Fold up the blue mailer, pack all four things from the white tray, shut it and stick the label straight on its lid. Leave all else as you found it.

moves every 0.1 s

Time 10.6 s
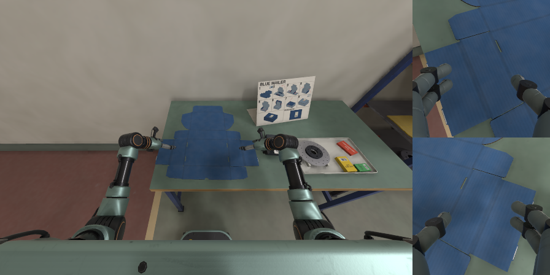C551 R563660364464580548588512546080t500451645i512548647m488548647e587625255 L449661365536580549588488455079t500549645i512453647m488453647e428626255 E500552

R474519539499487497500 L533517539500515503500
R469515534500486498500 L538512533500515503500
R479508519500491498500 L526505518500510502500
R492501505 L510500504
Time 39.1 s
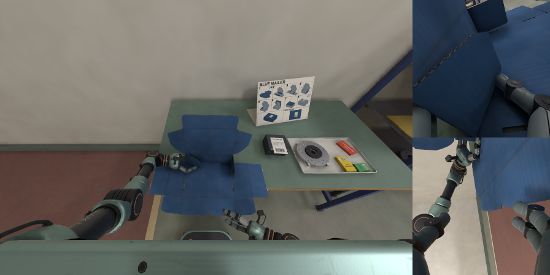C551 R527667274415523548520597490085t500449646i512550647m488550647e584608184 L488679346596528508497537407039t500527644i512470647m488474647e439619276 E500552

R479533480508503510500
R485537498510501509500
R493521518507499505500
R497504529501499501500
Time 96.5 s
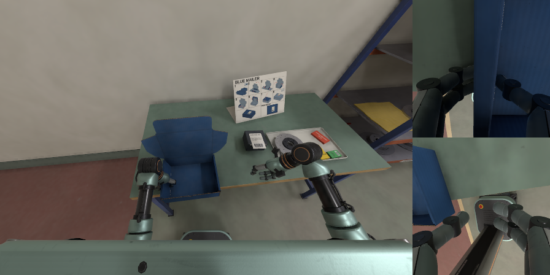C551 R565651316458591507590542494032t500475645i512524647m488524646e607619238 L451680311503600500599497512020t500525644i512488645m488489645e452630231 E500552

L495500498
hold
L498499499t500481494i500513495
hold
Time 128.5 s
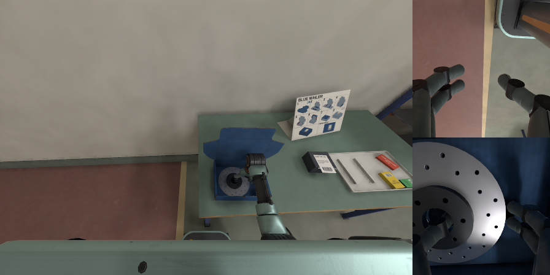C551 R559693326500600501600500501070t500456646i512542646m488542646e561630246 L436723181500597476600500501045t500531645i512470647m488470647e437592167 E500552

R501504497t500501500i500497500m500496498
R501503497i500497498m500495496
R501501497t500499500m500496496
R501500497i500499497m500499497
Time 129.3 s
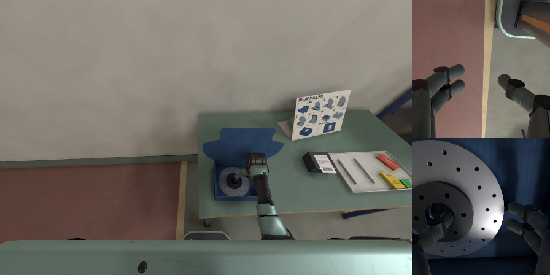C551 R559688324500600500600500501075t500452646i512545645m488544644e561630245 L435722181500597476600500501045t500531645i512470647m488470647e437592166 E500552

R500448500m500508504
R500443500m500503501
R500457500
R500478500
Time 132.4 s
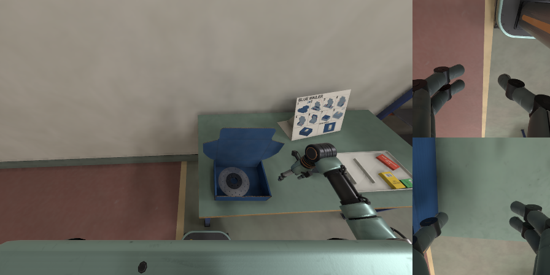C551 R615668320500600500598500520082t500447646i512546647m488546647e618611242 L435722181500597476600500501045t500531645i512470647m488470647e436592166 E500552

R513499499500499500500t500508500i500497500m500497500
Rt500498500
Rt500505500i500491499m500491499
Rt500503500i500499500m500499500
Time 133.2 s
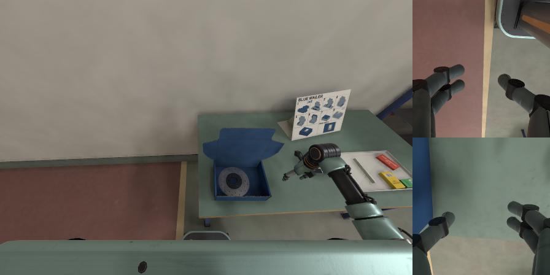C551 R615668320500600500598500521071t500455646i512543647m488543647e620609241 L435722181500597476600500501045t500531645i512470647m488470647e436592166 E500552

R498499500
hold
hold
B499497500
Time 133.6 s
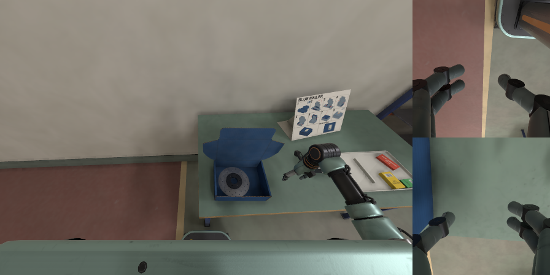C551 R615668320500600500598500521071t500456646i512543647m488543647e620609241 L435722181500597476600500501045t500531645i512470647m488470647e436592166 E500552

B496487500
B492474499
B488461499
B485451499
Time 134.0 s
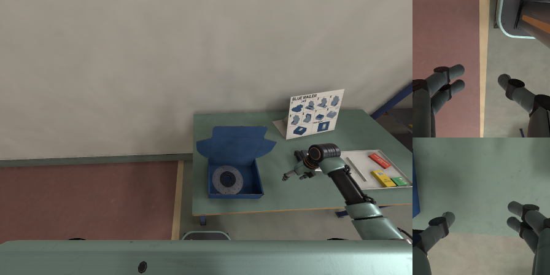C551 R616667320500600500598500521071t500456646i512543647m488543647e620609241 L436723181500597476600500501045t500531645i512470647m488470647e436591167 E500552

B482444499
R502500499 B481441499
B483444499
B484449499
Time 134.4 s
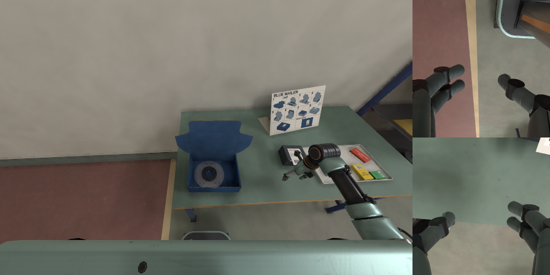C551 R615668320500600500598500521071t500456646i512543647m488543647e616609243 L435722181500597476600501501045t500531645i512470647m488470647e432592168 E500552

B486456499
B490467499
B494480499
B498492500
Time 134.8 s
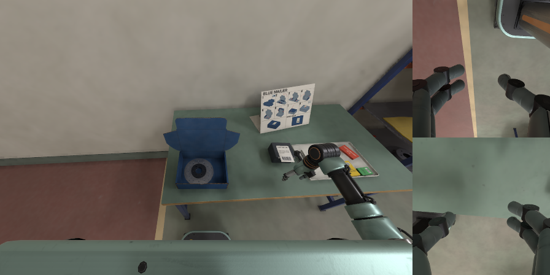C551 R614668320499600500598501521071t500456646i512543647m488543647e618609242 L434722181499597476600501501045t500531645i512470647m488470647e434592167 E500552

B504495500
B511489500
B518480500
B524472499
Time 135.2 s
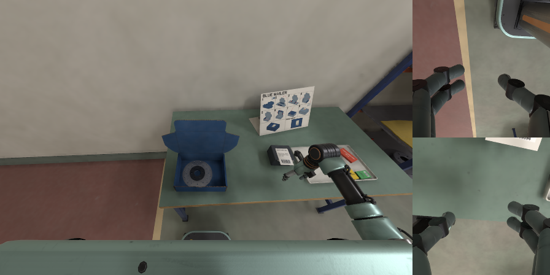C551 R616667321501600500598499521071t500456646i512543647m488543647e621609241 L437723182501597476600500501045t500531645i512470647m488470647e437592166 E500552

B529464499
B533458499
B537455500
B541451499
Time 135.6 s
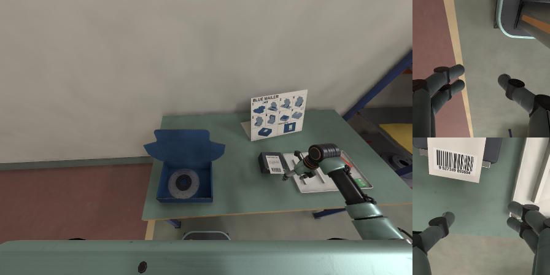C551 R615668321500600500598500521071t500456646i512543647m488543647e618609239 L435723181500597476600500501045t500531645i512470647m488470647e434592165 E500552

B543448499
B543448499
B545447499
B543449499
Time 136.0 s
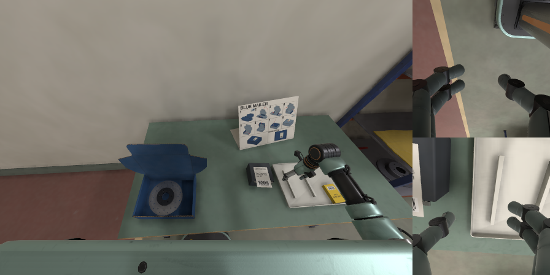C551 R615668320500600500598500521071t500456646i512543647m488543647e617609239 L435722181500597476600500501045t500531645i512470647m488470647e433592164 E500552

B541451500
B537455500
B534459499
B528466499
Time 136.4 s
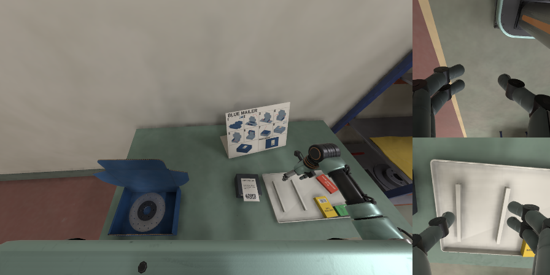C551 R615668320500600500598500521071t500456646i512543647m488543647e617609239 L435722180500597476600501501045t500531645i512470647m488470647e434592164 E500552

B524472500
B518479500
B510487500
B504495500
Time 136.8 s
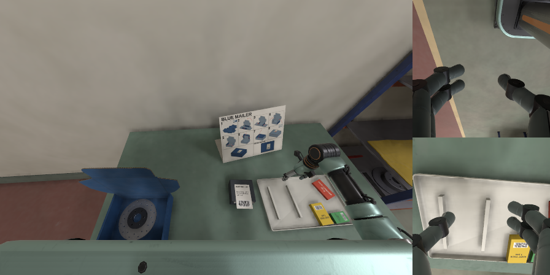C551 R614668320500600500598500521071t500456646i512543647m488543647e619609240 L434722180500597475600501501045t500531645i512470647m488470647e435592165 E500552

hold
hold
hold
hold
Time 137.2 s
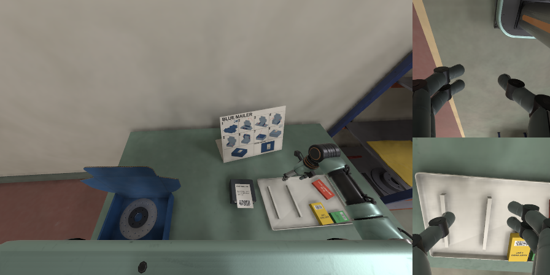C551 R616667320500600500598500521071t500456646i512543647m488543647e621609242 L435723181500597476600500501045t500531645i512470647m488470647e437592167 E500552

hold
R526506498500497500500
R550510495500494500500
R561511494500493500500
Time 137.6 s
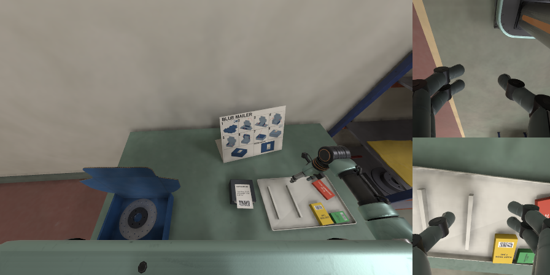C551 R629671319500600500597500526071t500456646i512543647m488543647e625604240 L435722181500597476600500501045t500531645i512470647m488470647e436592166 E500552

R562512494500493500500
R561512495500493500500
R561512495500493499500
R558511495501494499500
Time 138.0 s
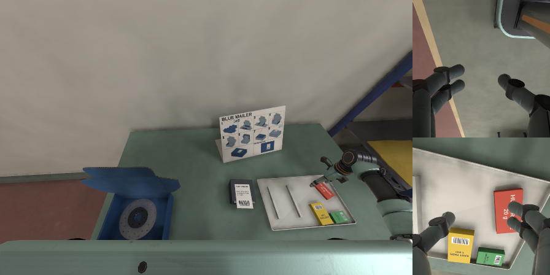C551 R656677317499600499593501536071t500456646i512543647m488543647e629598244 L435722181500597476600500501045t500531645i512470647m488470647e436592166 E500552

R554510495501494499500
R535506497500496499500 L499500500
R513502499
hold
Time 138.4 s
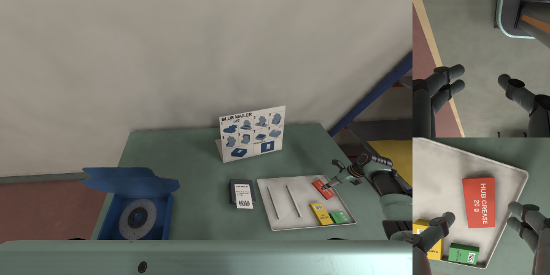C551 R668679316499600500592501540071t500456646i512543647m488543647e628598252 L435722181500597476600500501045t500531645i512470647m488470647e436592166 E500552

hold
hold
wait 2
R498499500
hold
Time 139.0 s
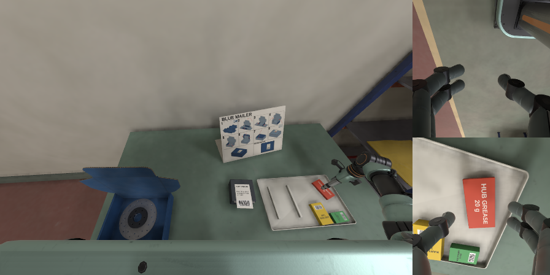C551 R668679316500600500592500540071t500456646i512543647m488543647e628598251 L435722181500597476600500501045t500531645i512470647m488470647e436592166 E500552

hold
R499512500500499500500
R500525500
R499525501
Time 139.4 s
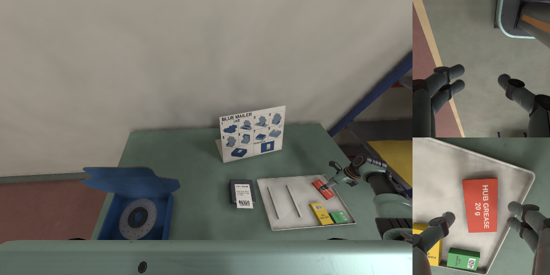C551 R668684316499600500591501541071t500456646i512543647m488543647e626600255 L435722181500597476600500501045t500531645i512470647m488470647e436592167 E500552

R499520500
R499517500
R500515500
R499509500
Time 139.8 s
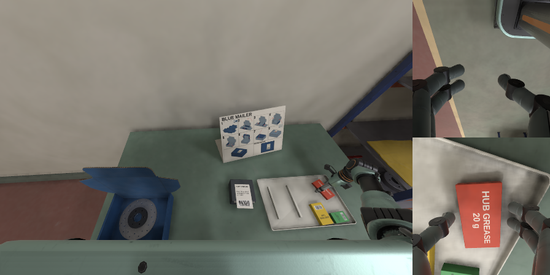C551 R668692316499600500591501541071t500456646i512543647m488543647e622602260 L435722181500597476600500501045t500531645i512470647m488470647e436592166 E500552

hold
hold
Ri500501500m500501500
Rt500504499i500496500m500496500
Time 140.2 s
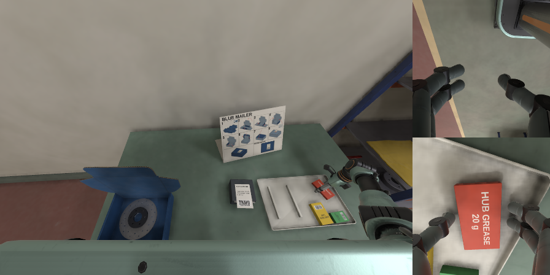C551 R668693317500600500591500541070t500456646i512543646m488543646e622602261 L435723181500597476600500501045t500531645i512470647m488470647e437592167 E500552

Rt500511500i500488500m500488500
Rt500512500
Rt500512500i500488500m500488500
Rt500504500i500498500m500498500
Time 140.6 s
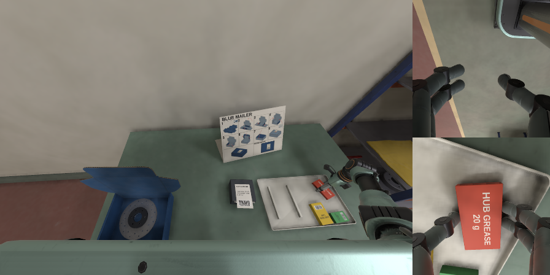C551 R668693317500600500591500541053t500464646i512534647m488534647e622602261 L435722181500597476600500501045t500531645i512470647m488470647e437592167 E500552

Rt500508498i500496499m500496499
R499503499t500512497i500492498m500493498
Rt500513497m500492499
R499499499t500513498i500490499m500490499
R496484499
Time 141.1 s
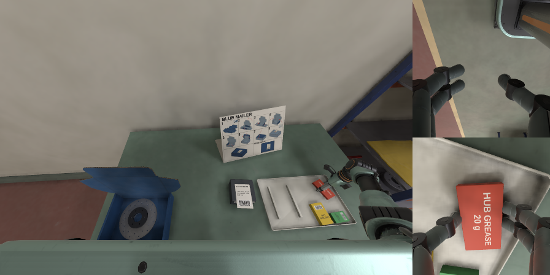C551 R668692316500600500591500541050t500467645i512534646m488533646e622602260 L435722181500597476600500501045t500531645i512470647m488470647e436592166 E500552

R493467500500501500500t500512498
R487460499500502500500
R469468499500506500500
R453477500500509500500
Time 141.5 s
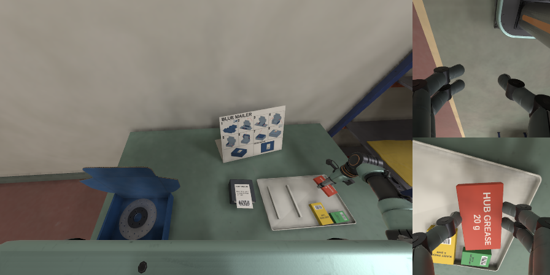C551 R658678316501600500594499535050t500466645i512533646m488533646e628599247 L435722181500597476600501501045t500531645i512470647m488470647e436592167 E500552

R444482500500511501500
R440484501500513501500
R438485501499514501500
R437485501500514501500
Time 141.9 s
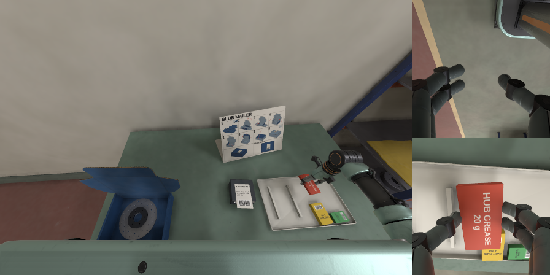C551 R633672316501600500599499517050t500466645i512533646m488533646e629598239 L435722181500597476600500501045t500531645i512470647m488470647e436592166 E500552

R438484500500513501500
R442485500500512501500
R462490501500508501500
hold
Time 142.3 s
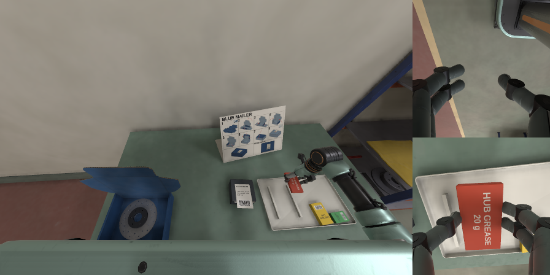C551 R614667316500600500600500503050t500466645i512533646m488533646e624605237 L435722181500597476600500501045t500531645i512470647m488470647e437592167 E500552

R499499500
hold
hold
B496505500
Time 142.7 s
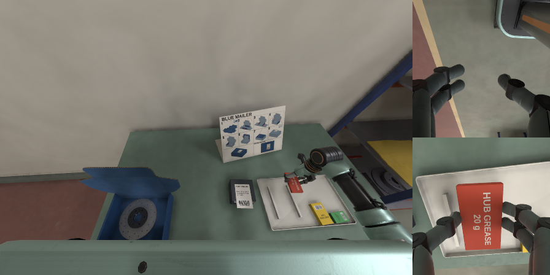C551 R614667316500600500600500503050t500466645i512533646m488533646e624605237 L435722181500597476600501501045t500531645i512470647m488470647e436592166 E500552

B490513500
B482522500
R496496498500500499500 B474531501
R496496497 B468539501
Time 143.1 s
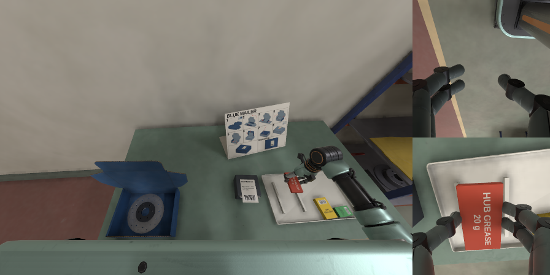C551 R613667315500600500600500503050t500466645i512533646m488533646e624605238 L434722180500597476600501501045t500531645i512470647m488470647e437592167 E500552

B463545501
B460549501
B459550501
B459550501
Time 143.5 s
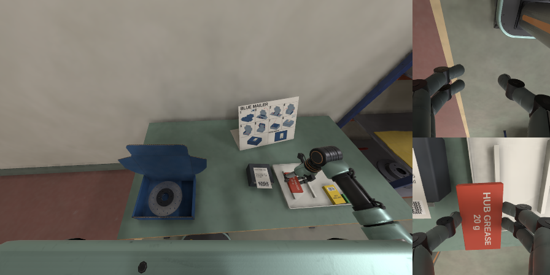C551 R614667316500600500600500503050t500466645i512533646m488533646e626606240 L435722181500597476600500501045t500531645i512470647m488470647e439592169 E500552

B461548500
B465543500
B469538501
B475530501
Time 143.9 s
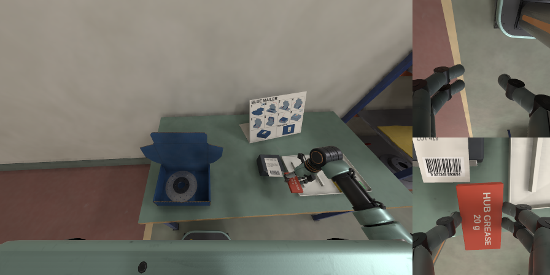C551 R615666316500600500600500503050t500466645i512533646m488533646e625606238 L436723181500597476600500501045t500531645i512470647m488470647e437592168 E500552

B482523500
B490513500
B496506500
B500508500
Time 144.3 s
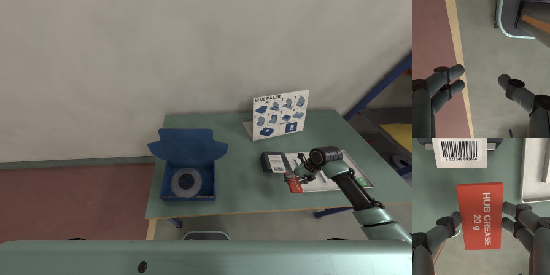C551 R614666316500600500600500503050t500466645i512533646m488533646e624606238 L435723181500597476600500501045t500531645i512470647m488470647e437592167 E500552

B501518500
B500531501
B499542501
B499551501
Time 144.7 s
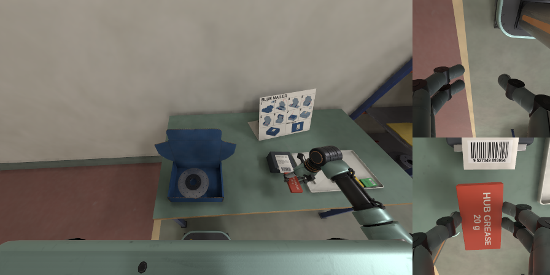C551 R613667316500600500600500503050t500466645i512533646m488533646e625606237 L434722181500597476600501501045t500531645i512470647m488470647e437592166 E500552

B500559501
B500562501
B500565501
B500565501
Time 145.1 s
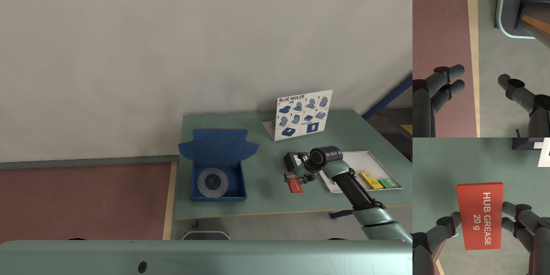C551 R614667316500600500600500503050t500466645i512533646m488533646e627606237 L435722181500597476600500501045t500531645i512470647m488470647e440592166 E500552

B500566501
B500563501
B499557501
B499551500
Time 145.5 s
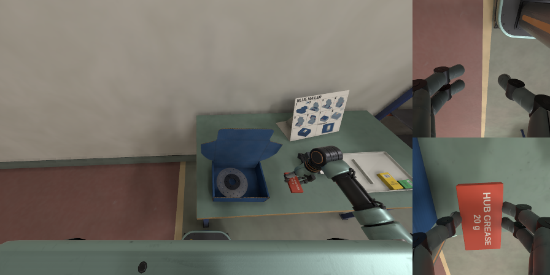C551 R615666316500600500600500503050t500466645i512533646m488533646e625606237 L436723181500597476600500501045t500531645i512470647m488470647e437592166 E500552

B500542500
B500532500
B500522501
B500510500
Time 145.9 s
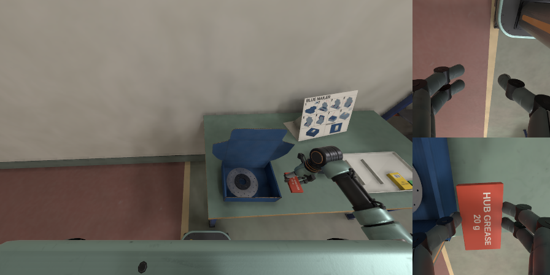C551 R615666316500600500600500503050t500466645i512533646m488533646e625606237 L436723181500597476600500501045t500531645i512470647m488470647e438592166 E500552

hold
hold
hold
hold
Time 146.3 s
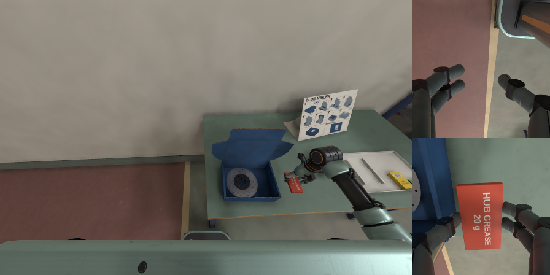C551 R614667316500600500600500503050t500466645i512533646m488533646e622606237 L435722181500597476600501501045t500531645i512470647m488470647e435592166 E500552

hold
R474498504
R452499508
R441499510
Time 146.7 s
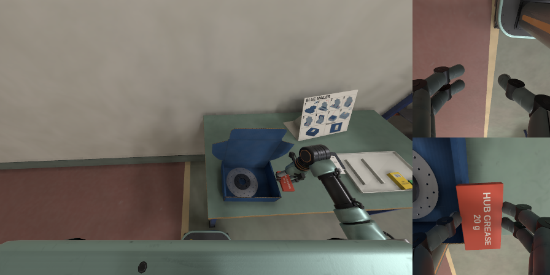C551 R601667318500600500600500503050t500466645i512533646m488533646e615613239 L435722181500597476600500501045t500531645i512470647m488470647e436592167 E500552

R442499509500501500500
R443499509
R443499509
R444499509
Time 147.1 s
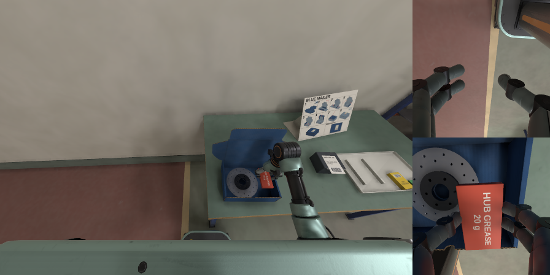C551 R577667321500600500600500502050t500466645i512533646m488533646e587627244 L435722181500597476600500501045t500531645i512470647m488470647e436592166 E500552

R444500509
R450507508500501499500
R457516506
R475527503
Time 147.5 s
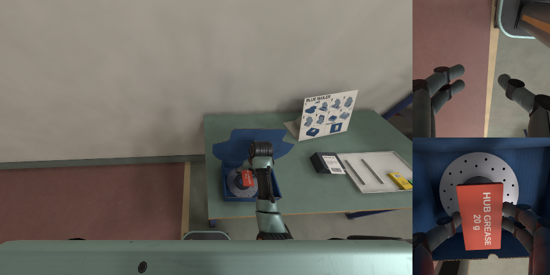C551 R557671324500600500600500501050t500466645i512533646m488533646e558630247 L436722181500597476600500501045t500531645i512470647m488470647e437592166 E500552

R492535501
R500535500
R501529500
R501523500
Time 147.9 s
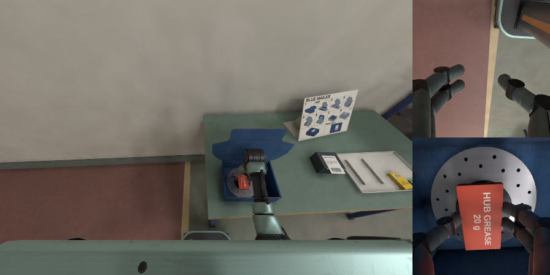C551 R556685324500600500600500501050t500466645i512533646m488533646e556630246 L435722181500597476600500501045t500531645i512470647m488470647e436592166 E500552

R501517500
R500509500
R500503499
hold
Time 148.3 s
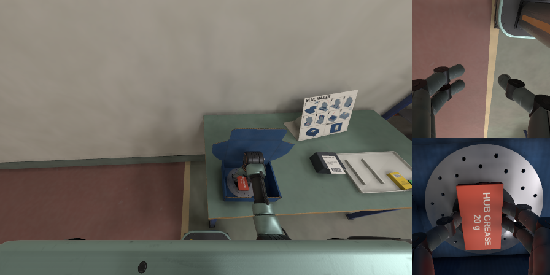C551 R556689325501600500600499501050t500466645i512533646m488533646e557630245 L435722181500597476600500501045t500531645i512470647m488470647e437592167 E500552

hold
R500500500
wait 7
Rt500511498
Rt500505499i500495499m500495499
Rt500499500i500501500m500501500
Rt500498500i500502500m500502500
Rt500498500i500503500m500503500
Rt500497500i500504500m500504500
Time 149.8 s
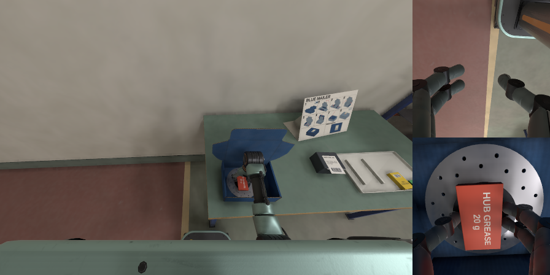C551 R556689324500600500600500501054t500464646i512535646m488535646e557630245 L435722181500597476600500501045t500531645i512470647m488470647e437592166 E500552

Rt500494500i500506500m500506500
Rt500494500i500506500m500506500
Rt500496500i500506500m500506500
Rt500499500
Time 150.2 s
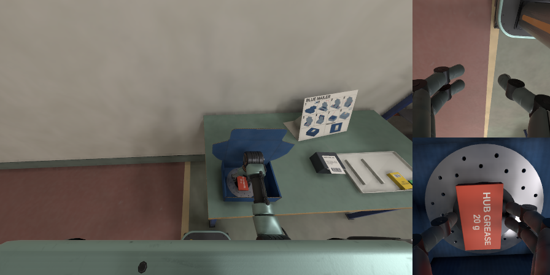C551 R556689324501600500600499501065t500458645i512541646m488540646e557630245 L435722181500597476600500501045t500531645i512470647m488470647e437592166 E500552

hold
R501484500
R503459500
R511449498500500501500i500498500m500498500
